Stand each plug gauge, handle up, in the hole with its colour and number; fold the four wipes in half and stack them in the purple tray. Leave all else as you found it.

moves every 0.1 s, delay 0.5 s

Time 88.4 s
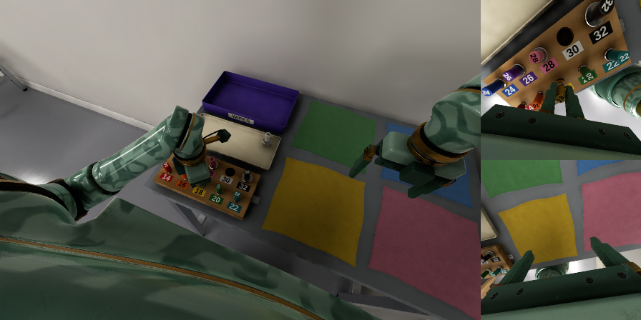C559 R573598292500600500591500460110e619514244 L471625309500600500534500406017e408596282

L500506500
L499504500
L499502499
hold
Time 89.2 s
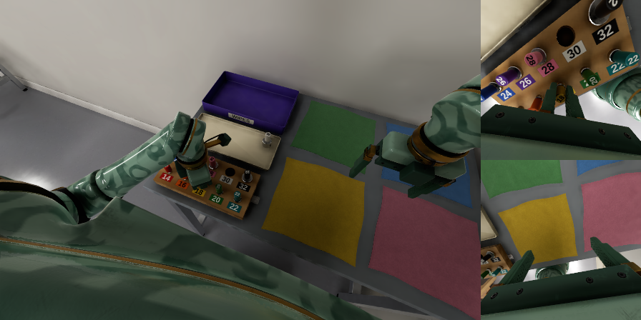C559 R573598292500600500591500460110e619514244 L471629309500600500534500406017e409598278

hold
hold
hold
hold
hold
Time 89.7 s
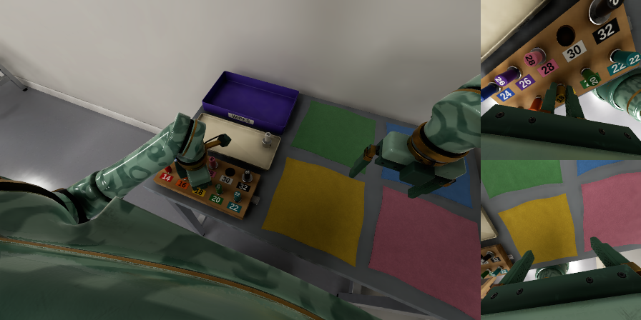C559 R573598292500600500591500460110e619514243 L471630309500600500534500406032e409598278

L500495499
L500490500e496494511
L502485502
L506483504
L513484510
L520487516
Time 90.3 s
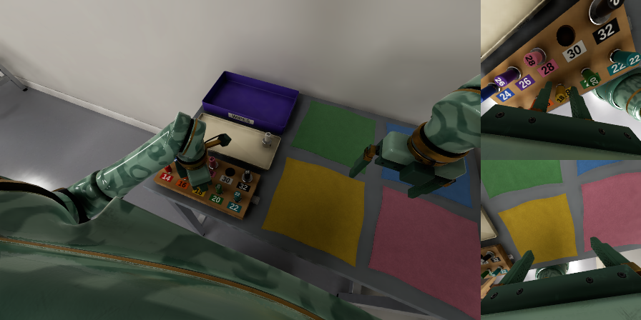C559 R573598292500600500591500460110e619514244 L471629309500600500534500406034e409597279

L525493520
L529498523
L531499525
L530499525
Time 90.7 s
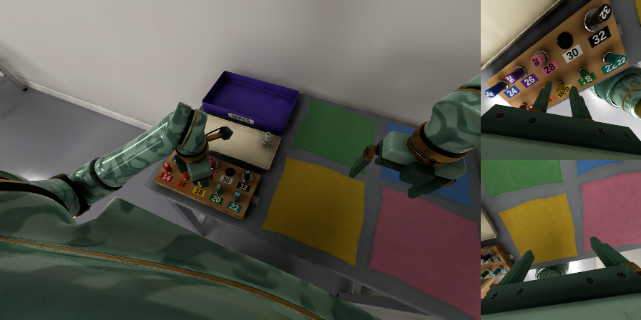C559 R573598292500600500591500460110e619514244 L474622311500600500534500406034e410594288

L530499525e531497515
L531500524e532496513
L531500524e533496510
L531499524e535495508
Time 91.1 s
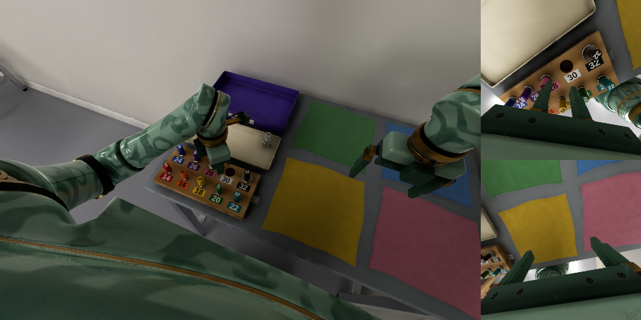C559 R573598292500600500591499460110e618514244 L486621320500600499534499406034e423593297

L531499525e535494507
L531499525
L530500525
L530501525e541494498
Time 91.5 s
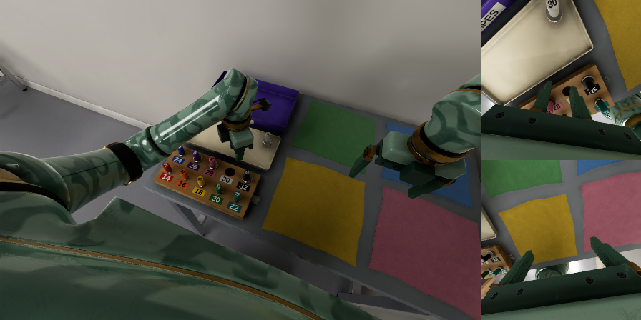C559 R573598292500600500591499460110e619514243 L499621331499600499534499406034e437591303

L526508521e540497491
L520515515e534500486
L511519508e523503485
L504521503e514507484
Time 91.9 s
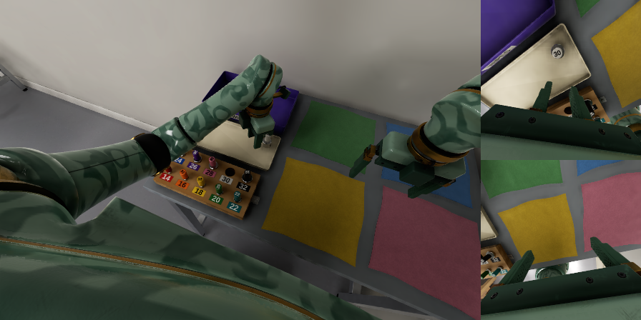C559 R573598292500600500591499460110e618514243 L512620342499600499534499406034e453587306

L500516501e508507487
L500511499e505505490
L500506499e503503494
L499503500
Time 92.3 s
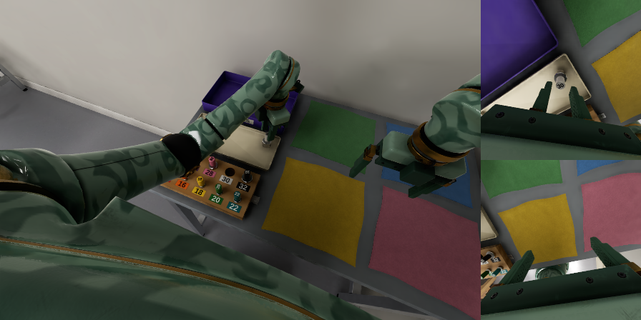C559 R573598292500600500591500460110e618514244 L521626348500600499534499406034e467586302

L499502500
hold
hold
hold
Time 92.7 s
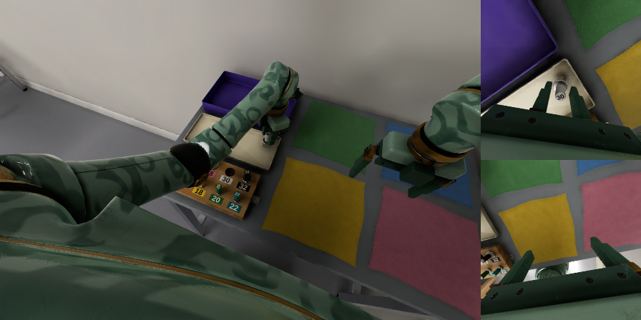C559 R573598292500600500591500460110e618514244 L521631349500600500534499406034e470588298

L500500500500500500497
hold
L500499499500500500497
L499499499501500500497
L499500500501500500497
L500500500500500500497
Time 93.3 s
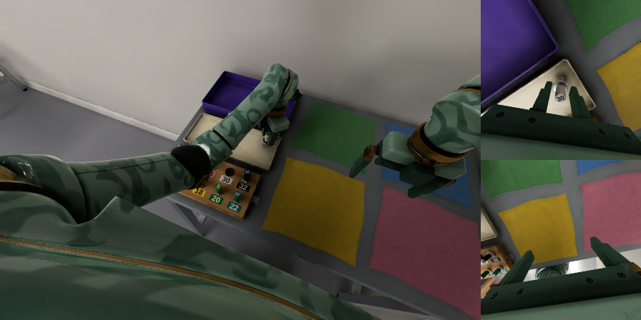C559 R573598292500600500591500460110e618514244 L521631349500600500534500406034e470588298

L500499500500500500497
L500499499500500500497
L500500499500500500497
L500500500500500500497
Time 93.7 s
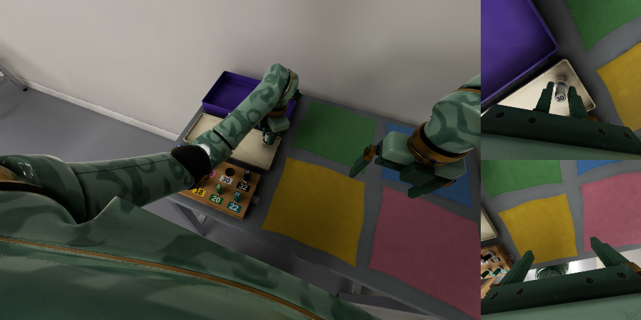C559 R573598292500600500591500460110e618514243 L521631349500600500534500406027e470589298

L500499500500500500497
L500499500500500500497
L499499499500500500497
hold
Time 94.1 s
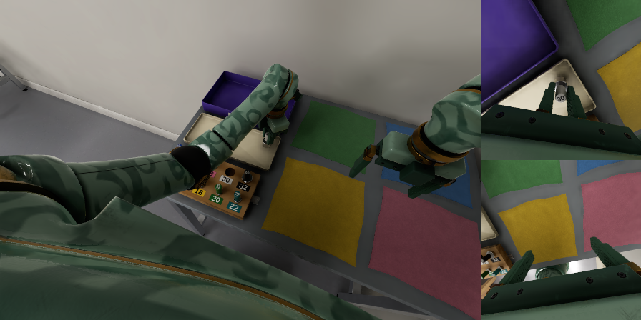C559 R573598292500600500591500460110e618514243 L521631349500600500534500406021e470588298

L500499500500500500497
hold
hold
hold
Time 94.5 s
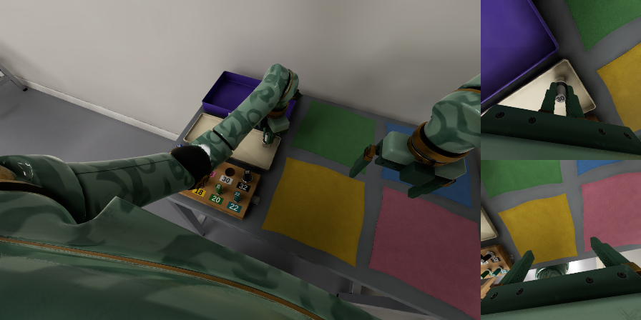C559 R573598292500600500591500460110e618514243 L521631349500600500534500406018e470588298

L500495499
L499489499
L497483498
L495478496
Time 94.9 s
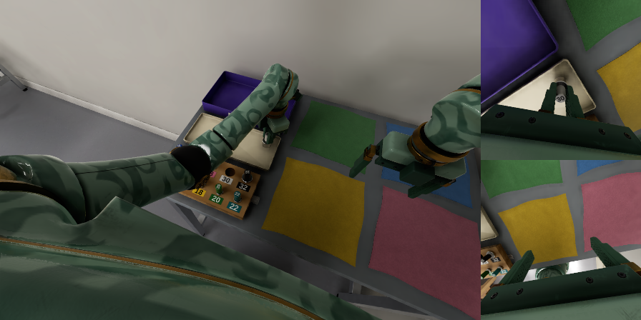C559 R573598292500600500591500460110e618514243 L521631349500600500534500406018e470588298

L489477490
L483480483
L478488477e465508505
L475495474e462509502
L473499473e462509498
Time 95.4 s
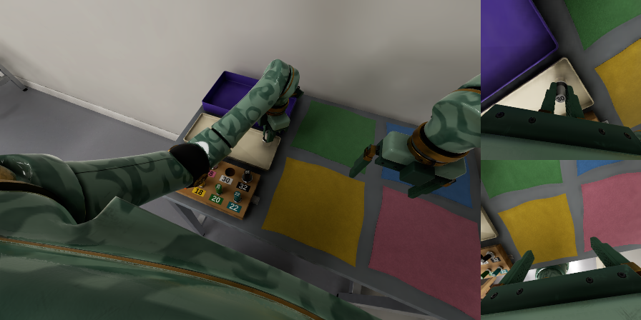C559 R573598292500600500591500460110e618514243 L520626348500600500534500406018e468588300

L473500473e464507496
L474500474e466506496
L474500474e466504496
L474500475e466501496
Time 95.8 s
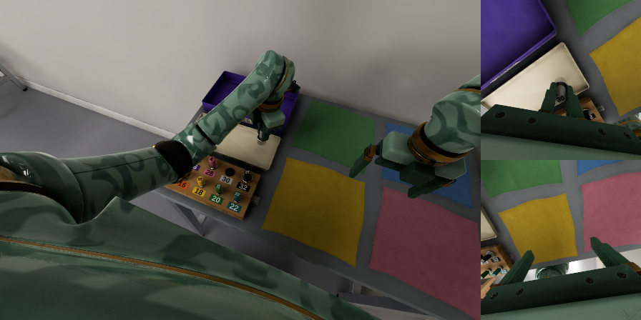C559 R573598292500600499591500460110e619514243 L513619341500600501534501406018e454591302

L475501476e468500494
L479505479e476504490
L485509485e484507487
L492509492e492506489
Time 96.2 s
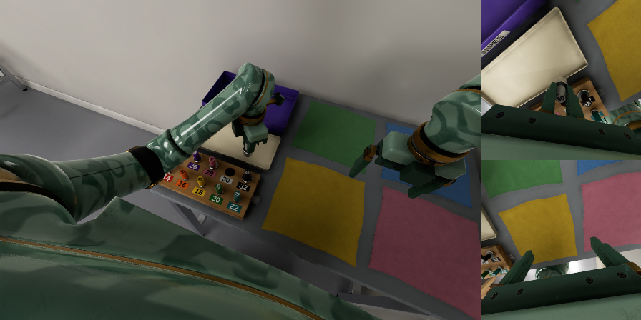C559 R573598292500600500591500460110e619514243 L502619330500600501534501406018e439594300

L497507497e498504493
L500505499e501503496
L500503499
L500501500
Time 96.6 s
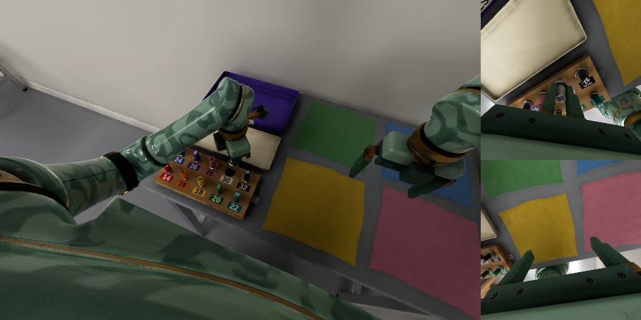C559 R573598292500600500591500460110e619514244 L492621320500600501534500406018e429596295

hold
L500500500
hold
hold
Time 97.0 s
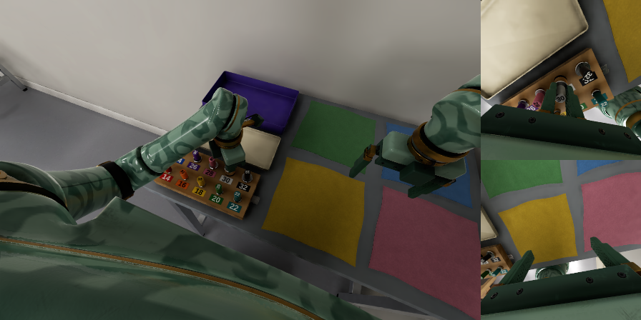C559 R573598292500600500591500460110e619514243 L491624319500600500534500406018e429597293

hold
hold
L499500499
L499501499
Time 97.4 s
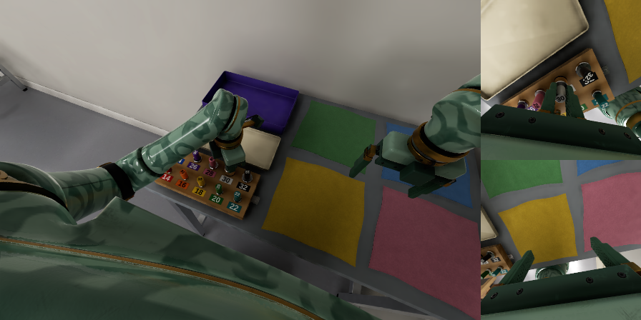C559 R573598292500600500591500460110e619514243 L491625319500600500534500406018e429597293

L500502500
L500503500
L500504500
L500505499
L500505499
L500505499
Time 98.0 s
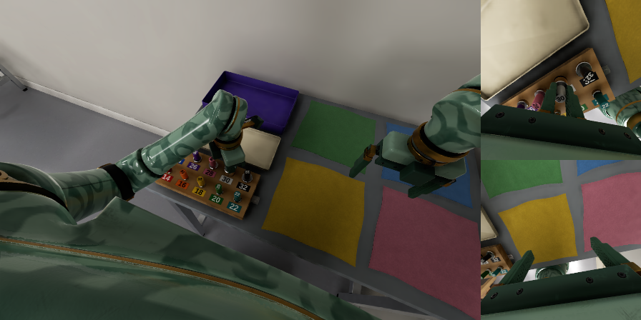C559 R573598292500600500591500460110e619514243 L491625319500600500534500406018e429598292

L500504500
L499502500
hold
hold
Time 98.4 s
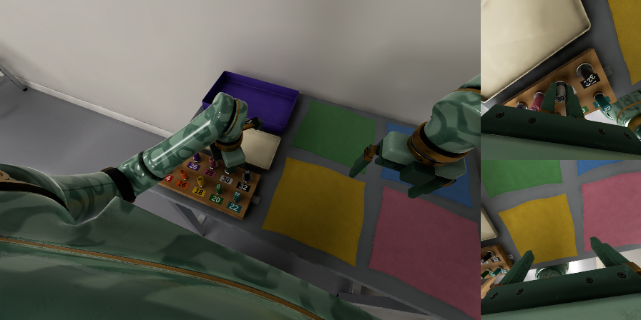C559 R573598292500600500591500460110e619514243 L491628319500600500534500406018e430599290

hold
L500500499500500500517
hold
hold
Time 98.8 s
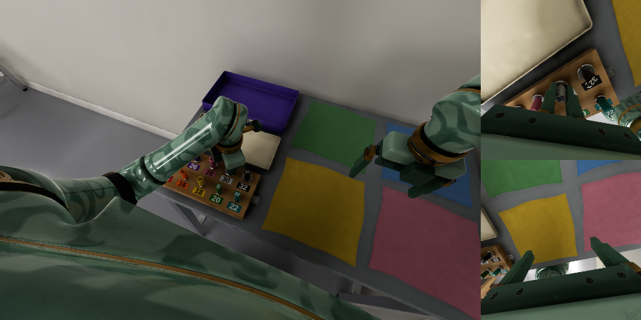C559 R573598292500600500591500460110e619514243 L491629319500600500534500406018e430600288

hold
hold
hold
R500501499501502500490 L500497500
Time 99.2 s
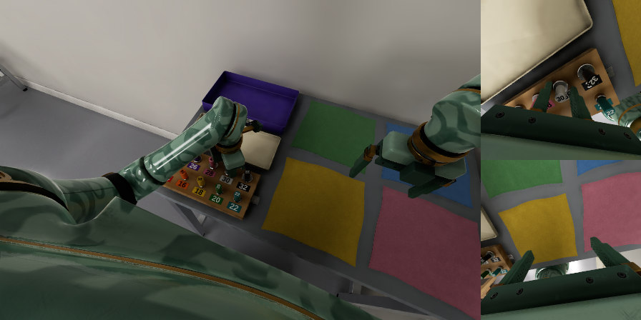C559 R573598292500600500591500460110e619514243 L491629319500600500534500406035e430600288

R500503499501504500483 L500494500
R500506498500507500500 L500491500
R501508498500509500493 L500488500
R501510497500511500500 L500485500
R501511496500513500493 L500482499
R501512496500515500500 L503479499
R501513496500516500492 L507479498500501500500
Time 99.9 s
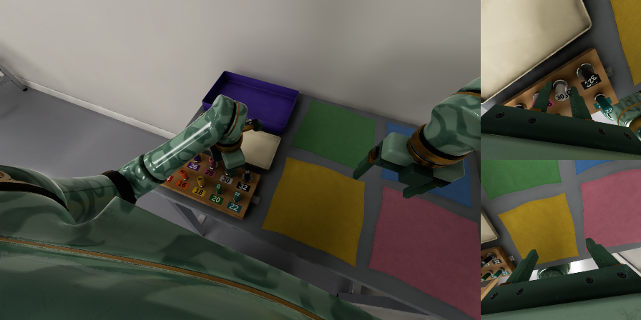C559 R573599292500600500589500454093e619515243 L491627319500600500534500406035e429599290

R501514497500516500500 L514485495500506500500
R501514496500516500493 L521492493499511500500
R501513496500515500500 L526497491499513500500
R501513496500515500493 L527498491500513499500
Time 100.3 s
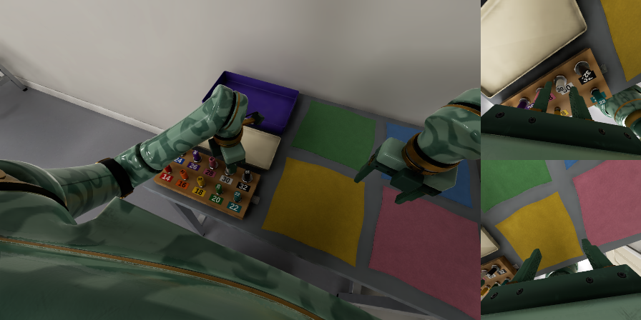C559 R573604291500600500579500438079e620519243 L491620319500600500534500406035e428594297

R501513496501516500500 L527499491500513499500
R501513496501516500493 L527500491500513500508
R501514496500516500500 L527500491500513500500
R501514496500516500500 L527499491500513499508
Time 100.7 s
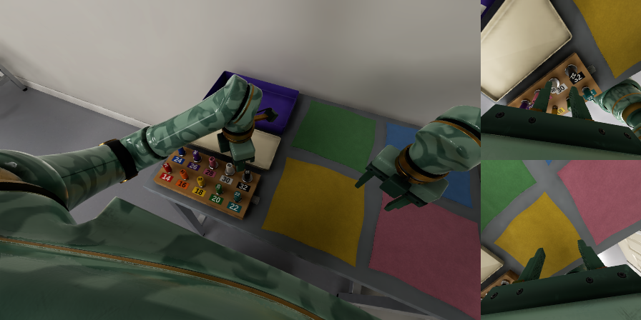C559 R574610289500600499562499421064e620523243 L499616316499600500522500402035e434590304

R501514496500516500500 L527499491500513499500e523496501
R501513496500515500500 L527500490500513499500
R501513497500515500500 L527501491500513500500
R500514497500516500500 L526503491500514500500
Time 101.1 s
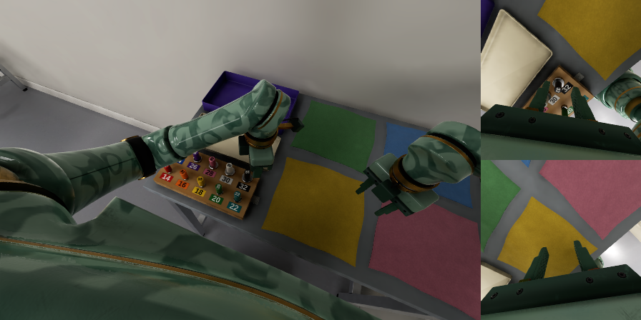C559 R574616288500600500541500409050e621528243 L511616313499600500502500400043e445590305

R500514498501516500500 L523509492500514499500
R500513498501516500500 L521514493500513499500
R500513498500516500500 L515520494500511499500
R501514498500515500500 L510524496500509499500
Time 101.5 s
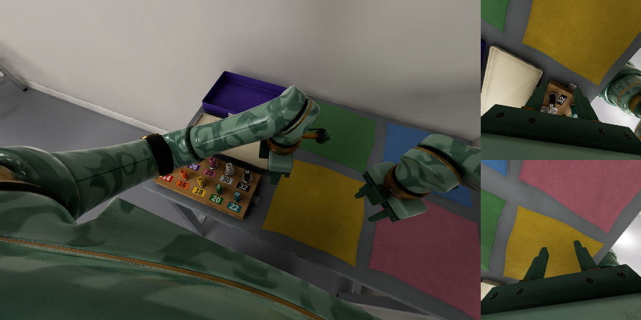C559 R575622286500600500519500402050e621533242 L523616309500600500483500402050e455588305

R500515499500516500500 L505526498e503515478
R500514499500516500500 L501524499501502500500e502516476
R500513499501515500500 L499521499e502514477
R500512499501514500500 L499519499
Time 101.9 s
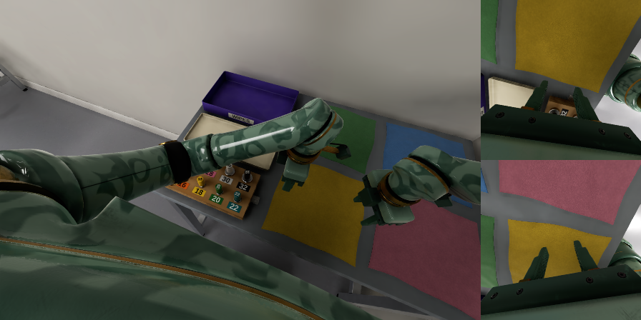C559 R575628286500600500495500400050e621539242 L532622306500600500464500407050e463590300

R500510500500511500500 L499515500
R499509500500508500500 L499513500e501507486
R499506500500504500500 L500510500e502506486
R500504499 L500507499e502504489
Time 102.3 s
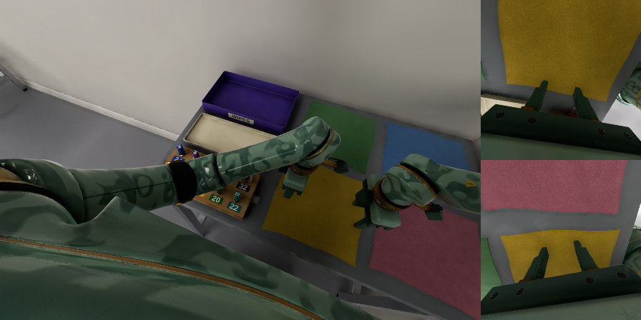C559 R575634285500600500471500404050e621544241 L533632305500600500459500409050e464596290

R500504499 L500505500
R500505500 L500505500
R500504500 L499504500
R500504500 L499505500
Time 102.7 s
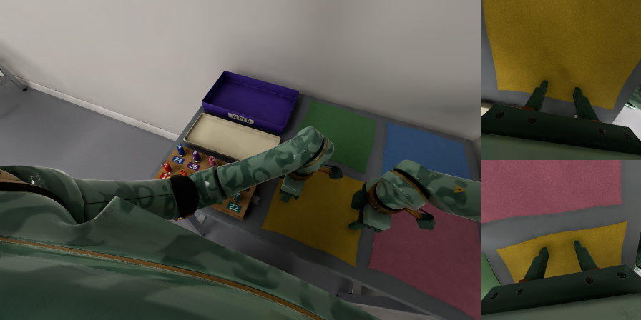C559 R575638285500600500460500409050e620547241 L533638305500600500459500409050e465599284

hold
hold
R500503500 L499503500
R500502500500500500494 L499502500499500500494
